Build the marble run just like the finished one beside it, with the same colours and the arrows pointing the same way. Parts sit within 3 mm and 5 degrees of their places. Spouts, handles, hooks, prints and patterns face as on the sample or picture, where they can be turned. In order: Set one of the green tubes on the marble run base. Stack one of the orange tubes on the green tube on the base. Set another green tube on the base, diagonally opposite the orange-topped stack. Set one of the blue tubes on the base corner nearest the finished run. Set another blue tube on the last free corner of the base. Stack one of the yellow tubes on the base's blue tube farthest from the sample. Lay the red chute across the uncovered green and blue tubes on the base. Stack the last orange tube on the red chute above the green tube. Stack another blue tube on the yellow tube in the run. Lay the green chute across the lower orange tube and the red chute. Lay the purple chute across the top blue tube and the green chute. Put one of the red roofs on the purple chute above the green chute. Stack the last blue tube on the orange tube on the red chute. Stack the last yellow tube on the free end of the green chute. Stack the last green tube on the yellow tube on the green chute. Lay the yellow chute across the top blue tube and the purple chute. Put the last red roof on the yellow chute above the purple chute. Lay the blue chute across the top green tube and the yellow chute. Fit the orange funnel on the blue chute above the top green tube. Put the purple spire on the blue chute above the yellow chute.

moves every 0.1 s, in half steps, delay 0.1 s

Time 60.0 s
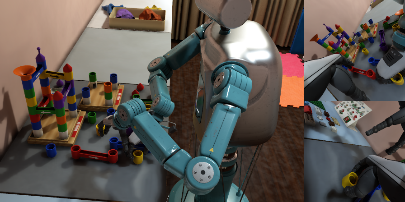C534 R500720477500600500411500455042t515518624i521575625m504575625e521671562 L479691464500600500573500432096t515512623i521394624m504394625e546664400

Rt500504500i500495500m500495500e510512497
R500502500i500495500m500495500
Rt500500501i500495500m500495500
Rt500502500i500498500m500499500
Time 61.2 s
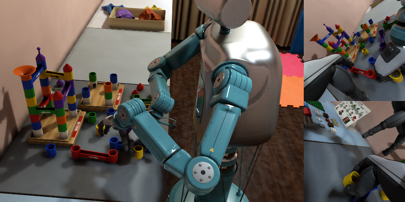C534 R500714478500600500411500455031t515522624i521568625m503568625e521671562 L479691464500600500573500432096t515512623i521394624m504394625e546664400

R486450579
R485460594e480486587
R484468598e485484594
R483472600e492486597
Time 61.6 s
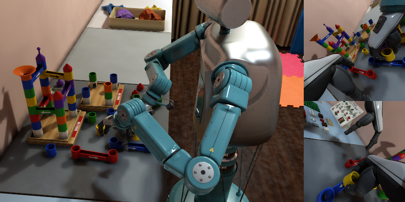C534 R497704495500600500411500455031t515522624i521568625m503568625e516668577 L479691464500600500573500432096t515512623i521394624m504394625e546664400

R483474602e501486598
R483476602e508482599
R484480601e517480598
R484482601e526478599
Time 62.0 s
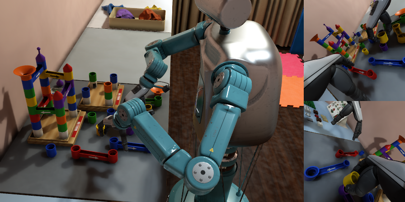C534 R494699517500600500411500455031t515522624i521568625m503568625e516665598 L479691464500600500573500432096t515512623i521394624m504394625e546664400

R485484604e533476600
R485486604e540472597
R488488603
R488492603500498500500
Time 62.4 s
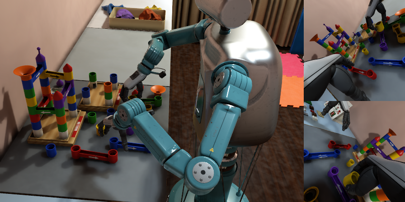C534 R490696539500600500411500455031t515522624i521568625m503568625e523660619 L479691464500600500573500432096t515512623i521394624m504394625e546664400

R486500605500496500500
R482506604
R477508600501498498500
R467504598
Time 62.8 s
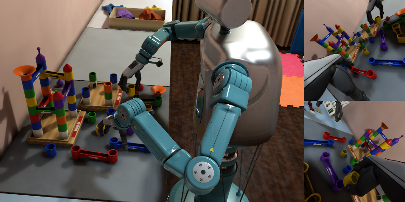C534 R487696561500600500412500453031t515522624i521568625m503568625e537654637 L479691464500600500573500432096t515512623i521394624m504394625e546664400

R458498596
R450492593e534464531
R446488589502504501500e523468522
R444486588
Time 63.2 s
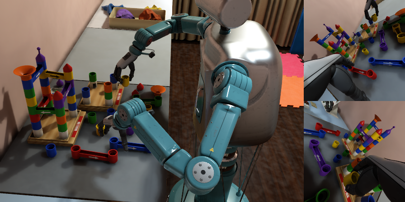C534 R478695581501600500412501453031t515522624i521568625m503568625e547647646 L479691464500600500573500432096t515512623i521394624m504394625e546664400

R442486587500504500500
R447488580
R455492566
R467498548
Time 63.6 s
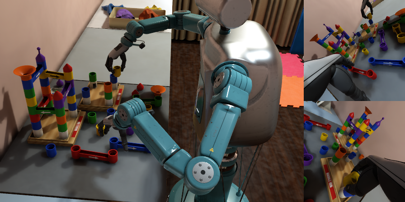C534 R467692598501600500411501455031t515522624i521568625m503568625e549643648 L479691464500600500573500432096t515512623i521394624m504394625e546664400

R477502530
R487506518
R493506510
hold
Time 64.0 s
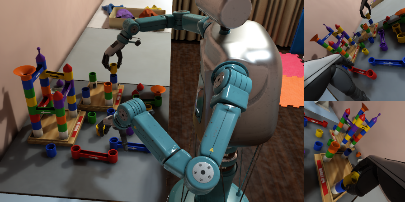C534 R462693604501600500411501455031t515522624i521568625m503568625e548643648 L479691464500600500573500432096t515512623i521394624m504394625e546664400

hold
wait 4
R502504501
R500510503
R500514503
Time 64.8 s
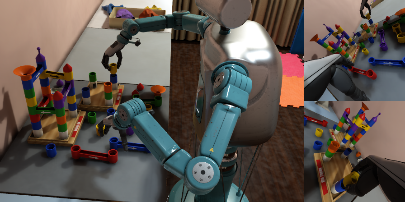C534 R462693605500600500410501455031t515522624i521568625m503568625e548643648 L479691464500600500573500432096t515512623i521394624m504394625e546664400

R502516501
R500518500499500502500
R500516500
R500510500
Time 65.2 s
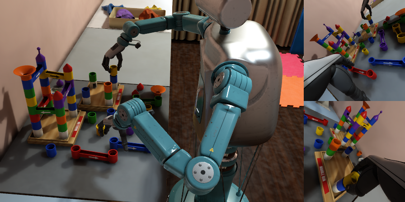C534 R462697605500600500411500455031t515522624i521568625m503568625e548644647 L479691464500600500573500432096t515512623i521394624m504394625e546664400

hold
hold
R500508500t502526493i500484496m501491497
R500514500t503534488i500479493m501488495
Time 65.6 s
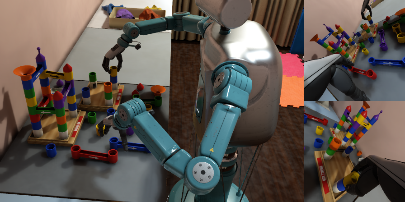C534 R462698605500600500411500455031t515522624i521568625m503568625e548644647 L479691464500600500573500432096t515512623i521394624m504394625e546664400

R502520501i499478493
R503522502t504535488m501487496
R503524502t504534488
R502528504
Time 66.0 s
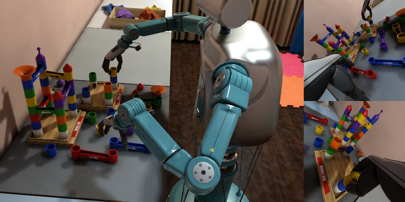C534 R462699605499600500411499455029t514523624i521568625m504567625e548645647 L479691464500600500573500432096t515512623i521394624m504394625e546664400

hold
hold
R502514501501500496500t503526493i499483495m500490497
R502504501t501509498i500494499m500497499
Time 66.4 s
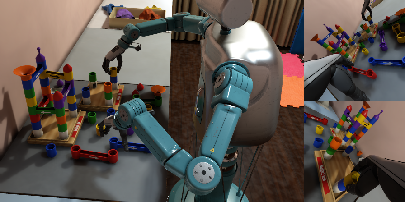C534 R462699605499600500411499455029t514523624i521567625m504567625e549645647 L479691464500600500573500432096t515512623i521394624m504394625e546664400

R500502500t500499500i500501500m500501500
Rt500499500i500501500
Rt500499500i500502500m500502500
Rt500498500i500502500m500502500
Rt500495500i500505500m500507500
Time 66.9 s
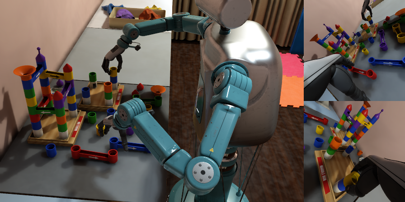C534 R462699605500600500411500455034t514520624i521570626m504569626e548645647 L479691464500600500573500432096t515512623i521394624m504394625e546664400

R500498500t501490500i500511500m501512500 L499502502t500498501i500502501m500502500
R500482500i500511500m500512500 L491506508500506500500t500493501i500507501m500508500
R501462498t501495500m500507500 L482510517500514500500t500489501i500511501m500512500
R508444493 L476514522499522502500t500487500i500513500m500512500
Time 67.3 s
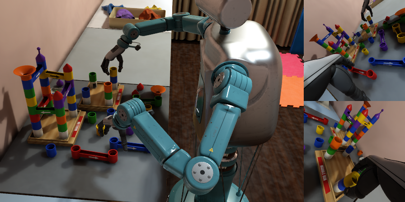C534 R462698605500600500411500455053t515512624i521580626m504580626e548645647 L478691465500600500572500431096t515509624i521397625m504396625e545664401

R521438486 L471516526500528500500t500488500i500511500m500512500
R541454468 L469518524500532500500t500488500i500511500m500512500
R563484452500498500500e526482515 L469518522500534500500t500486500i500512500m500512500
R574508448 L471520518500534500500t500498500i500502500m500504500
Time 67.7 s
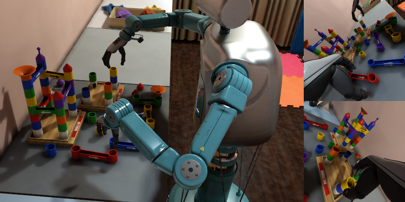C534 R467687601500600500410500455057t515511624i521582626m504583626e550641649 L472695470500600500557500418067t515494624i521413625m504412625e538667407

R574520451 L471520516500534500500t500491500i500504500m500502500
R566524459 L472522514499534502500t499500500m500502500
R553518470 L472522514499534502500t500496500i500505500m500505500
R530510483 L472524514500534500500t500498500i500504500m500505500
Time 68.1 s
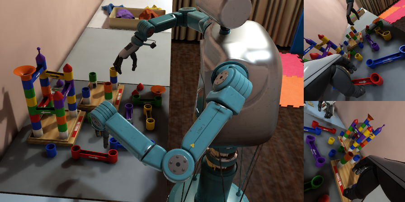C534 R482690591500600500411500455057t515511624i521582626m504583626e557640652 L466699473500600500535500406051t515485624i521419626m504418625e530669414

L472526514500534500500t501487498i500508499m500504499
R500502500 L472530514500534500500t500499500i500501500m500502500
L474532515499534502500t500501500
L478530513499530502500
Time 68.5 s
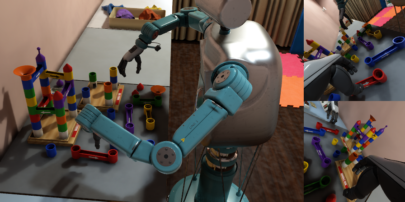C534 R486691589500600500411500455057t515511624i521582626m504583626e558640652 L460705476500600500511500401039t516478624i521426625m504423625e522668422

L483528510500524500500i500499500
R500500500500502500500 L488524506500516500500
L495520504500512500500
R500500500 L499512502
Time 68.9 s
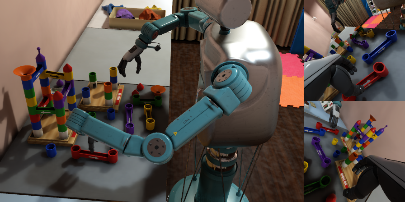C534 R486691589500600500411500455057t515511624i521582626m504583626e558640652 L457711479500600500492500400044t515483624i521423625m504423625e517667430

L500506500
L500504500499500502500
hold
hold
